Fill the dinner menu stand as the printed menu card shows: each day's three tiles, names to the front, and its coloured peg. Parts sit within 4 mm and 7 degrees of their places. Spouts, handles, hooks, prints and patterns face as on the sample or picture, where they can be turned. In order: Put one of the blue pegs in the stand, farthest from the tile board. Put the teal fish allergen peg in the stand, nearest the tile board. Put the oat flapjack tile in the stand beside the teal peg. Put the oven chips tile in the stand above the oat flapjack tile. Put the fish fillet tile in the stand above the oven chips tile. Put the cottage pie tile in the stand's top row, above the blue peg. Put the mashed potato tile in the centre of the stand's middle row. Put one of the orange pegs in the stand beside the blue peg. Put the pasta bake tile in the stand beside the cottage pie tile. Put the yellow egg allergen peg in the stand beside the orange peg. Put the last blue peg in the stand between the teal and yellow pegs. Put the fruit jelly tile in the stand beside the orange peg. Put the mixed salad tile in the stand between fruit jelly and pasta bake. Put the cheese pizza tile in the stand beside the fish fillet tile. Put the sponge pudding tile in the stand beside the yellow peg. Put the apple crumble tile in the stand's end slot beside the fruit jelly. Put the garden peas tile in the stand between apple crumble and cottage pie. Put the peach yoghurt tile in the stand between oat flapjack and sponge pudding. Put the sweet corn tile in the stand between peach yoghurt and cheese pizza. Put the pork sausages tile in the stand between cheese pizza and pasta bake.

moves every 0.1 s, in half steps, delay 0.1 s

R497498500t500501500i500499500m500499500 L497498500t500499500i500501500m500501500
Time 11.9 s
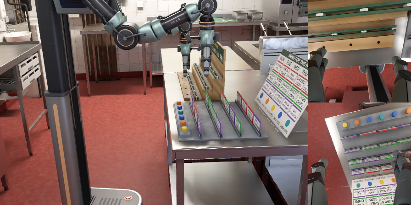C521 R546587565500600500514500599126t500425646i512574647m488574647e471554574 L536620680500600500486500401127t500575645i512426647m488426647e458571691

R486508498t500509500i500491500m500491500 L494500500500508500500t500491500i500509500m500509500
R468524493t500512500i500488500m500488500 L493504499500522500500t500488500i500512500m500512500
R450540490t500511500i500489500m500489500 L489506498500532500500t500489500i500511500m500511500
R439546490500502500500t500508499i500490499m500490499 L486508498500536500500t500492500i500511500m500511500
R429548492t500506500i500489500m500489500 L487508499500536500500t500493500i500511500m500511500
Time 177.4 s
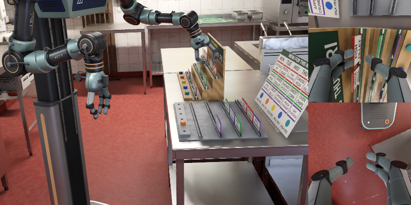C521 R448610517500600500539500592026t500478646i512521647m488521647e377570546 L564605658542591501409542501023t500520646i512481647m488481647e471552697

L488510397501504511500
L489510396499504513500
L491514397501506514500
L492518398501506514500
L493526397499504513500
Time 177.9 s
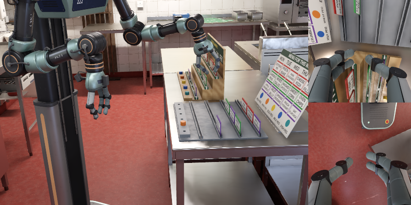C521 R448610516500600500539500592026t500478646i512521647m488521647e377570546 L562609632531595500405531505023t500520646i512481647m488481647e472567670

L492532401499504513500
L492542407499504513500
L493546415499504513500
L491546435499504510500
L491544454500504508500
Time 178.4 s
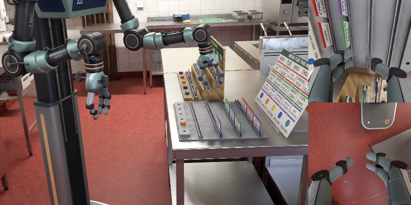C521 R448610516500600500539500592026t500478646i512521647m488521647e376570546 L560621606519598499402519509023t500520646i512481647m488481647e476569638

L493536475500502506500
L497522492497502503500
L496510499
L497502503500500500500
hold
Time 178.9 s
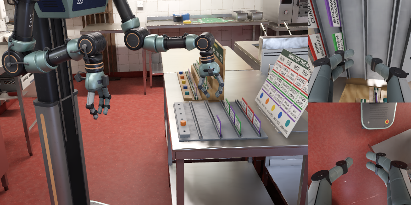C521 R448610516500600500539500592026t500478646i512521647m488521647e376570546 L559626603515599499402516510023t500520646i512481647m488481647e477568635

hold
hold
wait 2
L499498504
hold
hold
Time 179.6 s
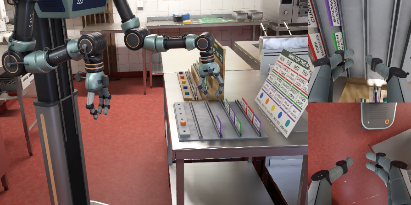C521 R448610516500600500539500592026t500478646i512521647m488521647e376570546 L559627603516599499402516510023t500520646i512481647m488481647e477568635

hold
B503497501
B510490505
B520480510
L502500491 B530470514
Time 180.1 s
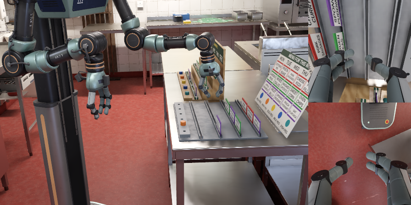C521 R451609513500600500537500593026t500478646i512521647m488521647e379570540 L560626601516599498402516508023t500520646i512481647m488481647e479568631

B538462517
B542458518
B542459519
B539462518
B533468515
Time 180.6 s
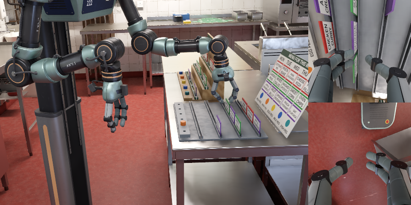C521 R469610485500600501531499595026t500478646i512521647m488521647e395570510 L573627581515599501401515502023t500520646i512481647m488481647e488568608

B524476511
B513487507
hold
hold
hold
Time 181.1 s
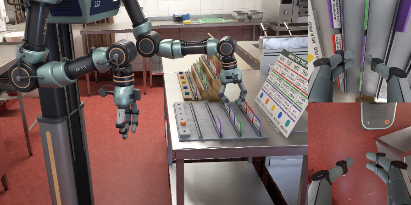C521 R474610479500600501529499596026t500478646i512521647m488521647e400569502 L576626577516599500401516500023t500520646i512481647m488481647e491568601

hold
hold
hold
hold
hold
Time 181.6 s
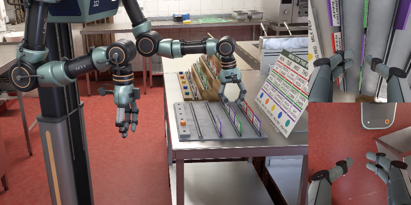C521 R475610479500600501529499596026t500478646i512521647m488521647e400570501 L577627577515599500401515500023t500520646i512481647m488481647e491568601

hold
hold
L497504500
L496510499
L496510499
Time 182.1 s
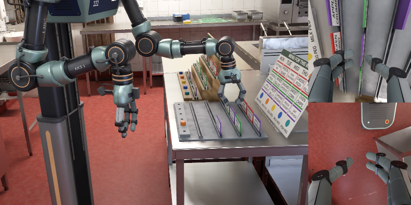C521 R475610479500600500529500596026t500478646i512521647m488521647e400570501 L576628577516599500401516500023t500520646i512481647m488481647e491568601

L496508499
hold
L496500502
hold
hold
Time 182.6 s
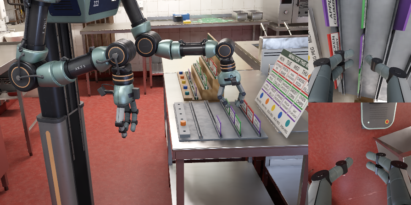C521 R475610479500600500529500596026t500478646i512521647m488521647e400570501 L575629577516599500401516500023t500520646i512481647m488481647e491568601

L499512499499500499500t500496500i500504500m500505500
L500526497t500495500i500505500m500506500
L499530499t500495500i500505500m500506500
L500526500t500495500i500505500m500506500
L497518500t500495500i500505500m500506500
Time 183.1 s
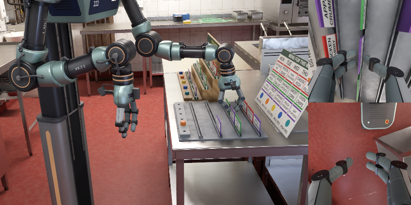C521 R475610479500600500529500596026t500478646i512521647m488521647e400570501 L576635576516599500401516500011t500514646i512486647m488487647e491568600

L497506500t500495500i500505500m500506500
Lt500495500i500506500m500506500
L500494500t500495500i500506500m500505500
L500484500t500499500i500501500m500502499
L499470501t500495497i500503498m500505497
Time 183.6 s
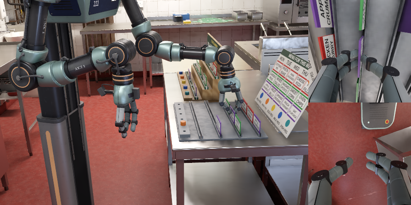C521 R475610479500600500529500596026t500478646i512521647m488521647e400570501 L576635576516599500401516500002t500510647i512492648m488492648e491568600

L493456505500498503500t500491496i500505497m500507496
L485446511t500489495i500507496m500508496
L467444524502500504500t500490495
L448452542502500507500i500508497m500508497
L437464561502500507500
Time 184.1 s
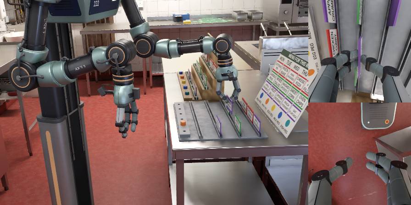C521 R475610479500600500529500596026t500478646i512521647m488521647e400570501 L569622581513599501401513499000t500509645i512492646m488493647e486570605

L433476574502500507500
L435484587503500508500
L444490592502500507500
L454496599502500507500
L461498602502500507500
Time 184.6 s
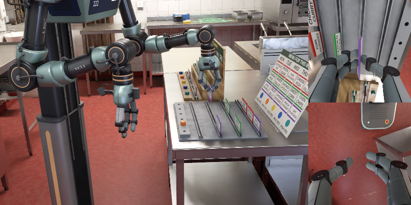C521 R475610479500600500529500596026t500478646i512521647m488521647e400570501 L553619605507600502400507499000t500509645i512492647m488493647e475570630

L468498604
L471500603502500504500
L474502606
L477504603501500501500
L478506604
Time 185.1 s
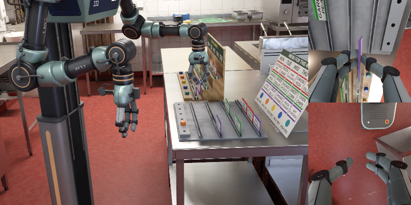C521 R475610480500600500529500596026t500478646i512521647m488521647e401570501 L546619633504600504400504500000t500509645i512492647m488493647e472552663

L478508604503498500500
L480512606
L479514607501500499500
L483516606501502496500
L486516606501500496500
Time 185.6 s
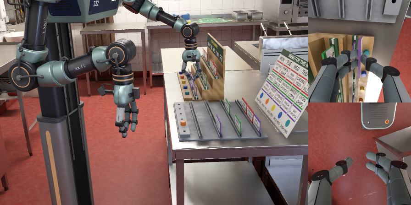C521 R475610480500600500529500596026t500478646i512521647m488521647e400570501 L541623662505600505400505499000t500509645i512492647m488493647e474524682

L490516604501500493500
L494516605501500493500
L501514603501500493500
L507512606501500493500
L511510601501500493500
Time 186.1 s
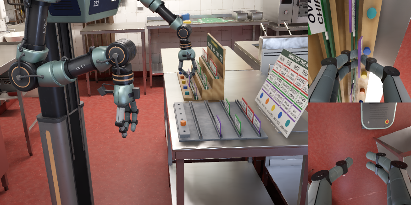C521 R475610480500600500529500596026t500478646i512521647m488521647e400570501 L541628688510599506401510499000t500509645i512492646m488493647e477514685

L514510601501500493500
L514510586501502493500
L512510565503502494500
L508508542
L505506524503500497500
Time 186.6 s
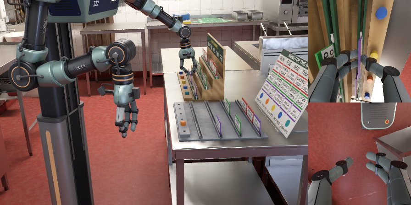C521 R475610480500600500529500596026t500478646i512521647m488521647e400570501 L545631711516599506401516500000t500509645i512492646m488493647e476528681

L502502510
hold
hold
hold
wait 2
L498496496
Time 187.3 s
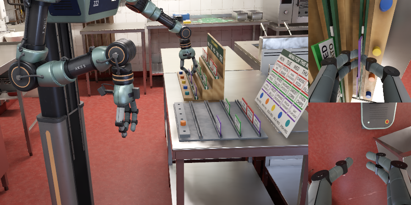C521 R475610480500600500529500596026t500478646i512521647m488521647e400570501 L545632713516598507401517500000t500509645i512492646m488493647e477529680

L497496494
hold
hold
hold
L501498501500502500500
L504500501500504503500
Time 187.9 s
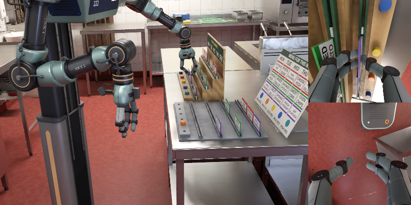C521 R475610480500600500529500596026t500478646i512521647m488521647e400570501 L545632713516598506401516500000t500509645i512492646m488493647e477529680

L503506497500504503500
L500512492499502499500
L498514496495500493500
L499512501494496489500
L497508506492490488500
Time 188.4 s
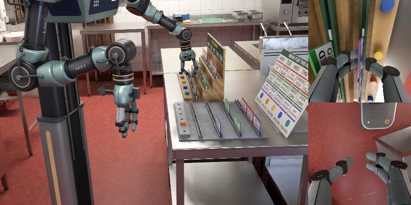C521 R475610480500600500529500596026t500478646i512521647m488521647e400570501 L546635712519598503402519501000t500509645i512492646m488493647e478533677

L497504506494488489500
L500502503495492493500
hold
hold
hold
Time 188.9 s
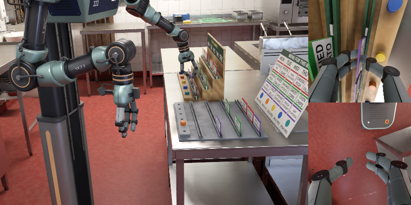C521 R475610480500600500529500596026t500478646i512521647m488521647e400570501 L546636713524597501403524494000t500509645i512493646m488492647e477534677

L497498497500498500500t500495498i500503499m500505498
L496500499500496500500t500499500i500501500m500501500
L497498500500496500500t500502500i500499500m500499500
L499498499500496500500t500503500i500497500m500497500
Lt500504500i500496500m500497500
hold
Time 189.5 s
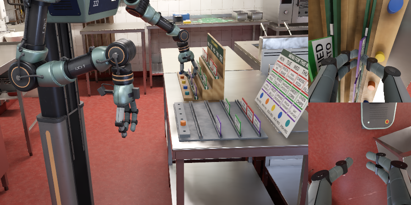C521 R475610480500600500529500596026t500478646i512521647m488521647e400570501 L546636713524597502403524491005t500512645i512491647m488490648e477534677

Lt500501500m500497500
Lm500498499
L496496499t500503500i500496500m500496499
L496484499t500506500i500493500m500493499
L496474499t500506500
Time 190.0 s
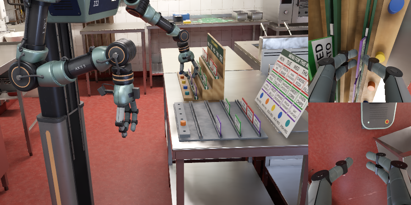C521 R475610480500600500529500596026t500478646i512521647m488521647e400570501 L546636713524597502403524491012t500515645i512487647m488486647e477533678

L496470499m500496500
L494474492
L496480475501500499500
L495486452
L492490425
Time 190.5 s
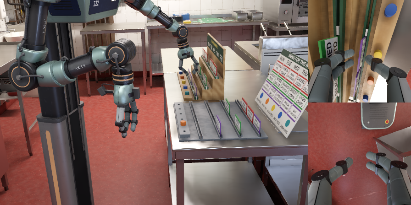C521 R475610480500600500529500596026t500478646i512521647m488521647e400570501 L545630710524597502403525491022t500520645i512481647m488481647e474522683

L491492406499502499500
L493492394
L494490390499502499500
L497488390
L499486391499500499500
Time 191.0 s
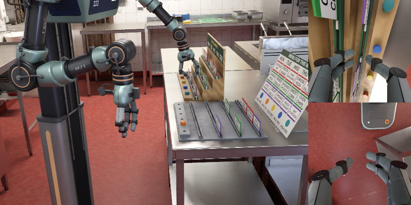C521 R475610480500600500529500596026t500478646i512521647m488521647e400570501 L544629687525597502404525493022t500520645i512481647m488481647e476513686

L503482392500500497500
L506478395500502497500
L513472396
L519468401
L528462401500502497500
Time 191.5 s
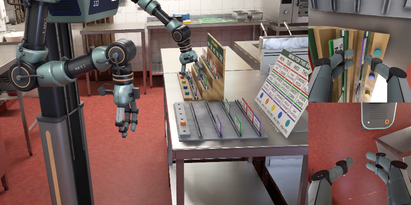C521 R475610480500600500529500596026t500478646i512521647m488521647e400570501 L547623656527596501404527494022t500520645i512481647m488481647e472524683

L535462408
L541464407500502497500
L543468404
L542476406500502497500
L540486402
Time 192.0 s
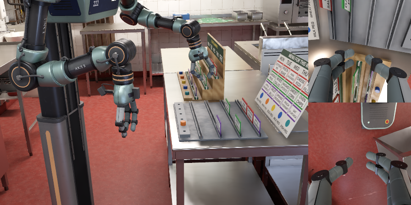C521 R475610480500600500529500596026t500478646i512521647m488521647e401570501 L557614630529596501404529495022t500520645i512481647m488481647e471552664

L536496400500500497500
L535504399501500496500
L533510398501502496500
L533512398
L535516399500502497500
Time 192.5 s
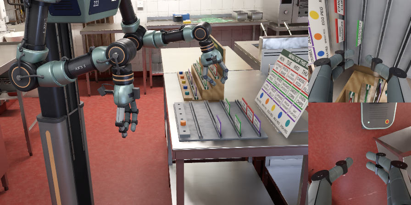C521 R475610479500600500529500596026t500478646i512521647m488521647e401570501 L568615604531595501405531497022t500520645i512481647m488481647e476570627

L535518402501502496500
L535520402
L536520403500500494500
L539522406500502494500
L539522409
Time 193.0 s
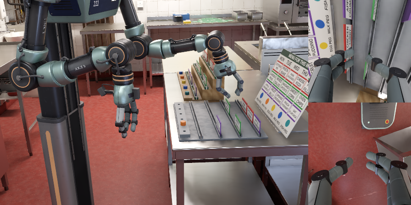C521 R475610479500600500529500596026t500478646i512521647m488521647e400570501 L578621577534594501406534498022t500520645i512481647m488481647e484570599

L544522410500502497500
L545522414500500494500
L540522431
L536520449500502497500
L525514472
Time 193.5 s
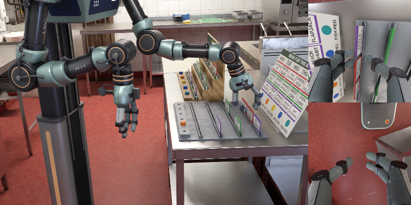C521 R475610479500600500529500596026t500478646i512521647m488521647e400570501 L591627555537593501407537499022t500520645i512481647m488481647e497561584

L516508488499500499500
L507504498
hold
hold
hold
